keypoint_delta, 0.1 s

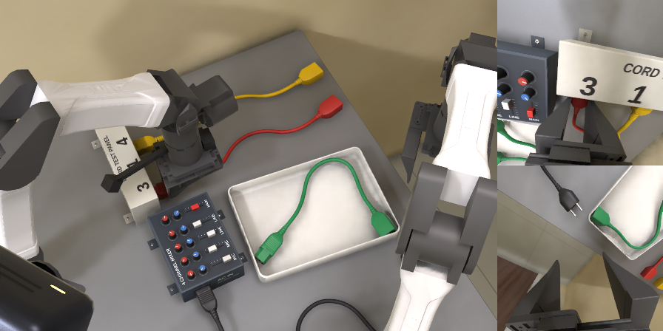R 264 1002 541, -2 100 0, -95 -2 31, 75. L -171 1090 588, 3 100 0, -41 1 91, 25. Camera 1120, -3 87 50, 100 3 0

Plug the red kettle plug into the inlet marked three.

L500500499505500492495500510
